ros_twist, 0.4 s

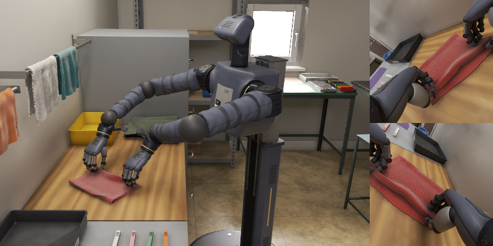R 620 -176 25, 0 6 -100, 82 58 3, 24, tips 15 28 124, 21 66 125, 4 67 125, -12 65 122, -27 68 109. L 522 -5 25, 5 -4 -100, -96 -29 -4, 3, tips 16 -44 119, 21 -61 123, 4 -63 123, -12 -64 122, -27 -66 109. Base. Camera 883 1256 731, -40 -85 -33, -91 42 1

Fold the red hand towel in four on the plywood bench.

right_twist: {linear: {x: 0.000, y: 0.000, z: 0.000}, angular: {x: 0.00, y: 0.00, z: 0.00}}
right_gripper: {position: 0.015}
right_thumb: {thumb_x: 0.001, thumb_y: 0.014, thumb_z: -0.003}
right_index: {index_x: 0.000, index_y: -0.007, index_z: -0.002}
right_middle: {middle_x: 0.000, middle_y: -0.003, middle_z: -0.002}
right_ring: {ring_x: 0.001, ring_y: -0.011, ring_z: 0.000}
right_little: {little_x: 0.000, little_y: -0.012, little_z: 0.000}
left_twist: {linear: {x: 0.000, y: 0.000, z: 0.000}, angular: {x: 0.00, y: 0.00, z: 0.00}}
left_gripper: {position: 0.000}
left_thumb: {thumb_x: -0.003, thumb_y: 0.017, thumb_z: 0.012}
left_index: {index_x: 0.001, index_y: -0.003, index_z: 0.004}
left_middle: {middle_x: 0.000, middle_y: 0.002, middle_z: 0.001}
left_ring: {ring_x: 0.000, ring_y: 0.009, ring_z: 0.000}
left_little: {little_x: 0.000, little_y: 0.009, little_z: 0.000}
cmd_vel: {linear: {x: 0.000, y: 0.000}, angular: {z: 0.000}}
